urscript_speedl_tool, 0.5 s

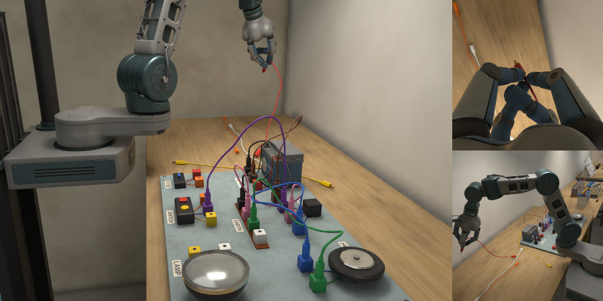R 138 143 1367, 31 91 29, 68 0 -73, 0, tips 0 -20 157, 10 0 157, 0 -23 109, -10 0 157. Base. Camera 1247, 0 32 95, 100 -1 0

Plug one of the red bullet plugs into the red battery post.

speedl(in_tool([-0.196, 0.162, -0.060, 0.00, -0.12, -0.77]), a=5)
rq_move(255)
set_thumb([0.000, 0.000, 0.000])
set_index([0.000, 0.000, 0.000])
set_middle([0.000, 0.000, 0.000])
set_ring([0.000, 0.000, 0.000])
set_base([0.000, 0.000, 0.000])
